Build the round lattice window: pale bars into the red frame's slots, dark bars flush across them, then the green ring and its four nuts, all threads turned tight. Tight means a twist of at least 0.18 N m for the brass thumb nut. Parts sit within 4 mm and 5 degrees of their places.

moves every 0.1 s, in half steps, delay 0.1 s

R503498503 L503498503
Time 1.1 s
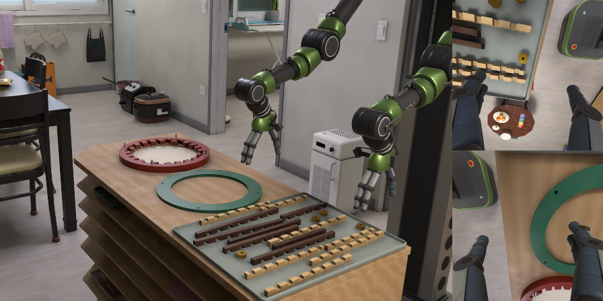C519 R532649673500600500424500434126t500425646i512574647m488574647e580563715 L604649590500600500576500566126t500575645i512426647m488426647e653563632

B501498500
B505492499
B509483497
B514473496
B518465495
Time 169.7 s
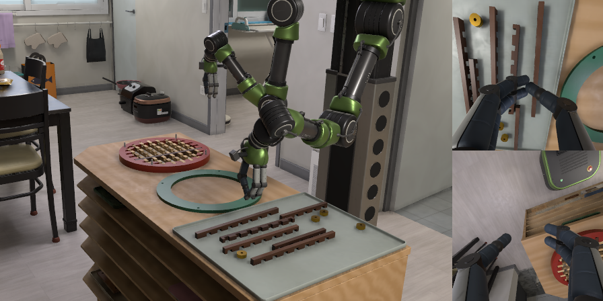C519 R484631820500600500534500406054t500464645i512535647m488535647e549634781 L516649595491599490443503582000t500507645i512494646m488494646e585618649

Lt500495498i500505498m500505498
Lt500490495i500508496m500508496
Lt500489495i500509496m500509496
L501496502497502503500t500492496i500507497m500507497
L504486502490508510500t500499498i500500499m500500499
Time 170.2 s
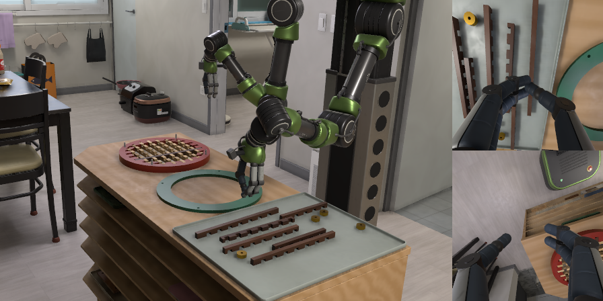C519 R484631819500600500534500406054t500464645i512535647m488535647e549634781 L516649596492599491443503582000t500503644i512497645m488497645e585617649

L508480504481518518500t500510501i500490501m500490501
L515476503465534529500t500515502i500486501m500486501
L519480505451548538500t500514502i500486501m500486501
L523486502439560540500m500491501
L524494504431566533500
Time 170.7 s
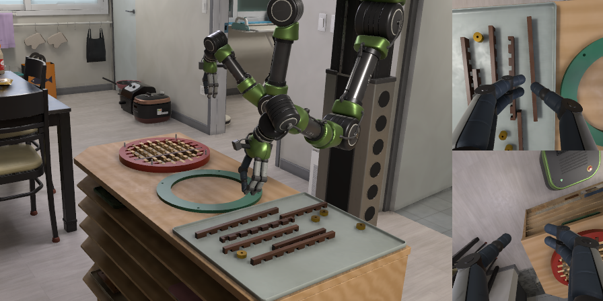C519 R484631819500600500534500406054t500464645i512535647m488535647e549634781 L517646596472593475459512590016t500517645i512484646m488484646e593624657

L524502504427570521500
L524508504427572509500
L523514502427574493500
L524516501428574482500
L524516501429572470500
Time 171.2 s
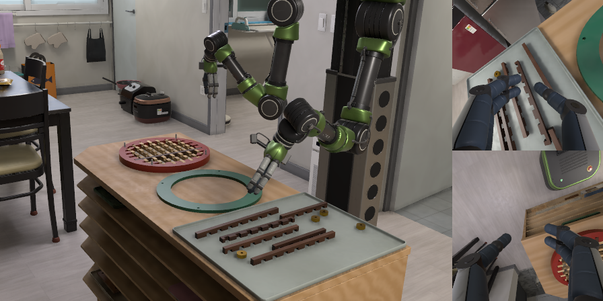C519 R484631820500600500534500406054t500464645i512535647m488535647e549634781 L522647595444569454506558581021t500519645i512481646m488482647e603630668

L524514501431570461500
L524512501433568454500
L524510501438568447500
L524510501446568441500
L524508498452568436500
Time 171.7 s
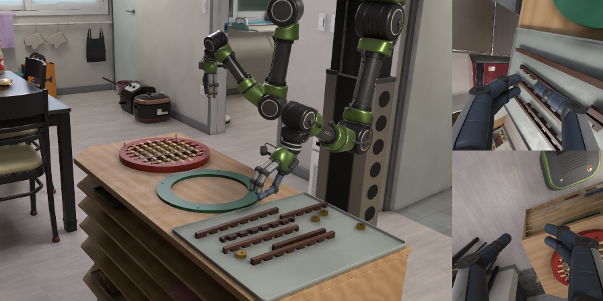C519 R484631820500600500534500406054t500464645i512535647m488535647e549634781 L526649595441565452552576540021t500519645i512481646m488482647e605631673

L523508497458568431500
L523508497464570428500
L522506498476572427500
L522508498486574426500
L520510496497574427500
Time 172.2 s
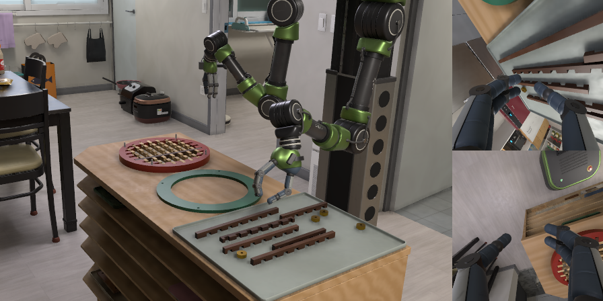C519 R484631820500600500534500406054t500464645i512535647m488535647e549634781 L530651595453579460588545487021t500519645i512481646m488482647e600630672

L517514496508574428500
L516516494521574428500
L513520494531574433500
L515524493536576439500
L516528494532574450500
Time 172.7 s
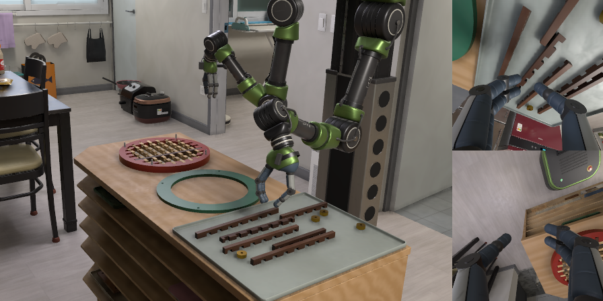C519 R484631820500600500534500406054t500464645i512535647m488535647e549634781 L534656594486598490579505439021t500519645i512481646m488482647e591626664

L516524497522564467500
L514518499513550481500
hold
L506506501
hold
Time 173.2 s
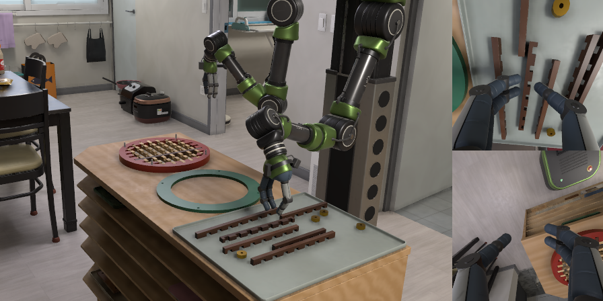C519 R484631820500600500534500406054t500464645i512535647m488535647e549634781 L536660594500600502556502417021t500519645i512481646m488482647e589625662

L501502502500502500500
hold
hold
hold
hold
hold
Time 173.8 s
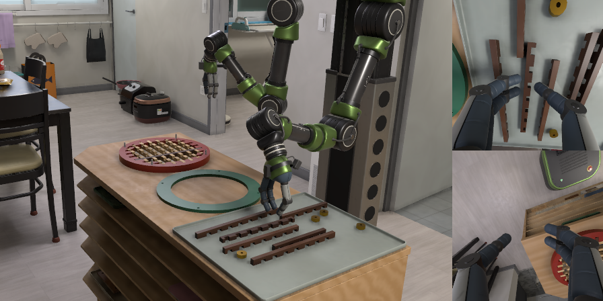C519 R484631820500600500534500406054t500464645i512535647m488535647e549634781 L536660594500600502555502417021t500519645i512481646m488482647e589625663

L503510500
L502518499498500501500
L502526499497500503500
L502528499
L501532502
L501534502
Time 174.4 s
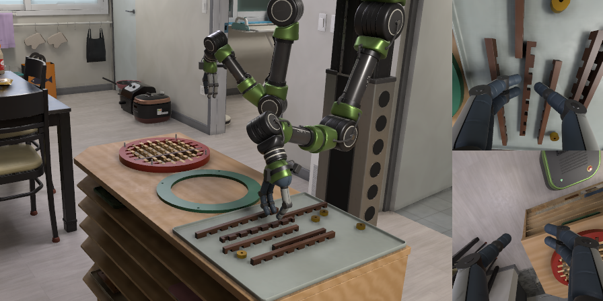C519 R484631820500600500534500406054t500464645i512535647m488535647e549634781 L536664594499600501555501417021t500519645i512481646m488482647e591625664

L501530502
L501524502
hold
hold
hold
